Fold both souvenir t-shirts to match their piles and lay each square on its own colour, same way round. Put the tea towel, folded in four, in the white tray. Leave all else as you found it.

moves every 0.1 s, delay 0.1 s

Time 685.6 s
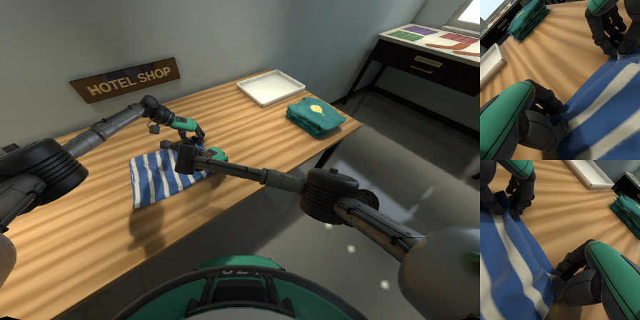C553 R473626340495600506550498587000t517548621i520560626m504557625r487552622l472554609e544576287 L449627370506600496404504473007t517458621i521438624m504434624r487436622l472434609e411558290 E500548

Lt499507502i500497501m500500501r500499500l500500501
Lt499511502i500495501m500498501r500497500l500497500
L498506499t499513502i500494501m500497501r500495500l500495500
Lt499513502
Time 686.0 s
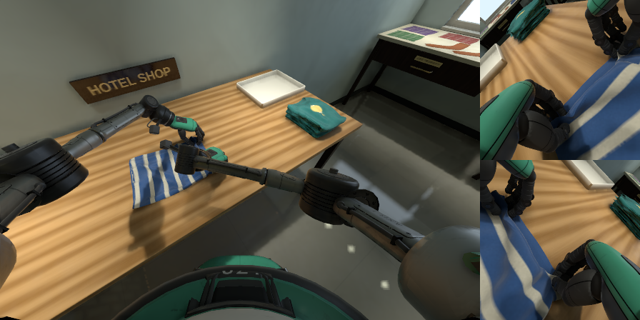C553 R473626340495600506550498587000t517548621i520560626m504557625r487552622l472554609e544576287 L449627370506600496404505473013t516463622i521436624m504434625r487435622l472433609e411558290 E500548

L499506499t499513503i500496501
L499505499t499507503i500500501m500501501r500501500l500501500
Lt500498500i500502500m500501500r500505500l500505500
Lt501488497i500507498m500504499
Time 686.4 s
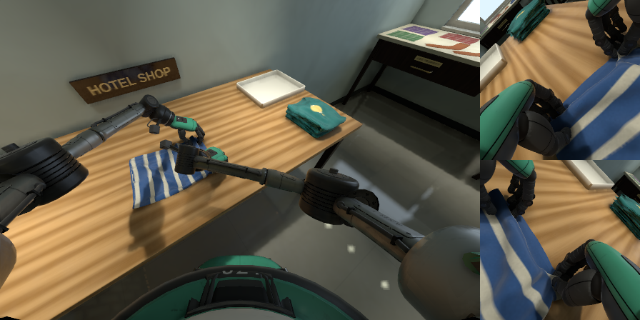C553 R473626340495600506550498587000t517548621i520560626m504557625r487552622l472554609e544576287 L449626370505600496404504473020t515468623i521433625m504433625r487433622l472431609e410558290 E500548

L498506499t502484495i500509497m500506498r500505500l500505500
Lt502485495i500509497
Lt502485494i500510498m500505499
Lt501485493i500509497m501506498r500502500l500502500
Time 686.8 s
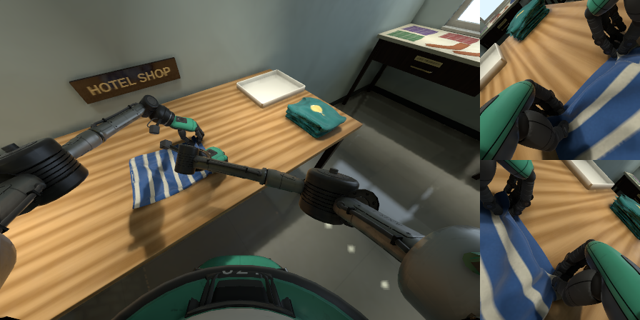C553 R473626339495600506550498587000t517548621i520560626m504557625r487552622l472554609e544576287 L449627370505600496404504473004t517457621i521440623m504437624r487438622l472436609e411558290 E500548

Lt501484492i499510497m501507498
L498505499t501483492i499511496m501507498r500503500l500502500
hold
Lt501483492i500512496l500502500
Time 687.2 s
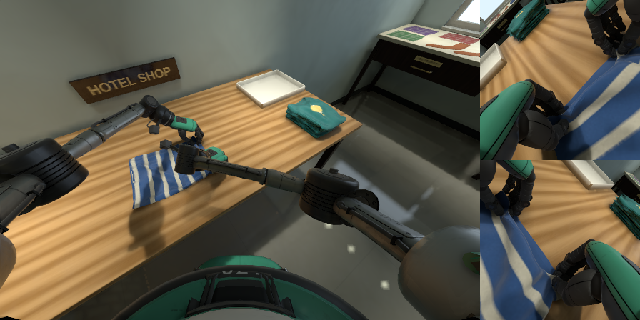C553 R473626340495600506550498587000t517548621i520560626m504557625r487552622l472554609e544576287 L449627370506600496404504473000t517455620i521440624m505440624r487441622l472439609e410558290 E500548

Lm500506498r500502499
hold
Lt501483492i499513496
Lm500506498r500502500l500501500
Lm500507498
Lt501482491i499514495r500502500l500501500
hold
Lt501481491l500501500
hold
Lr500502500
Lm500507497
hold
R500501500
R499498500 L498502500
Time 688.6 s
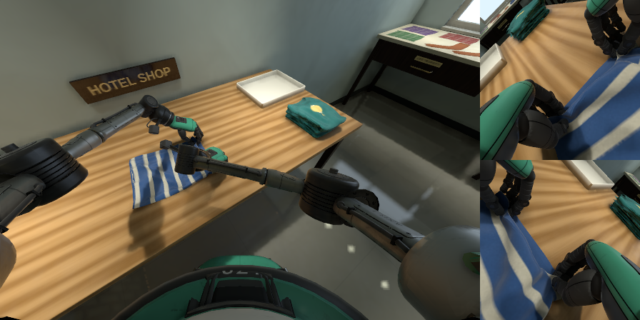C553 R473626339495600506550498587000t517548621i520560626m504557625r487552622l472554609e544576287 L449627370506600496404504474000t517455621i520440624m504441624r487443622l472442609e410558290 E500548

R499495500e501493505 L498499499
R498490500e502487510 L498493499i500515495
R498486499e502485512 L498488499l501501500
R498484498e501486510 L498485498m501507498
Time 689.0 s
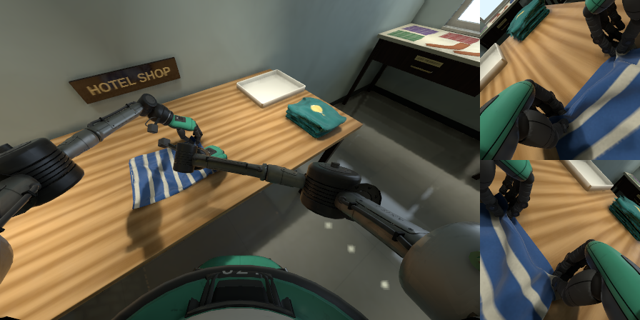C553 R473622339495600506550498587000t517548621i520560626m504557625r487552622l472554609e545571290 L448624369505600496404504473000t517455621i521440625m504442624r487444622l472442609e408557289 E500548

R498484499e500489507 L498484498t501480490r500501499
R498485499500499499500e499491505 L497484498i499515494l500501500
R498486498e499490506 L497485498501499499500i499516494m500507497r500501500
R498485498501499499500e500488507 L496485497t501479490
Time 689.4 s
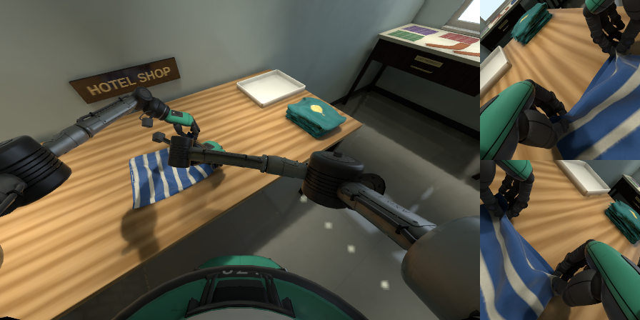C553 R472616338495600506549497587000t517548621i520560626m504557625r487552622l472554609e545567293 L447618369505600497404504473000t518455621i522441625m504442625r487445621l473443609e404555287 E500548

R498485498501498499500e500487507 L496486496501498498500r500501500l500501500
R498486498501497498500e499487507 L496486496501498498500
R498486499501498498500e499488506 L496486497501498498500t501479489i498517494m501508497
R498489499501498498500e498489506 L496488498501498498500
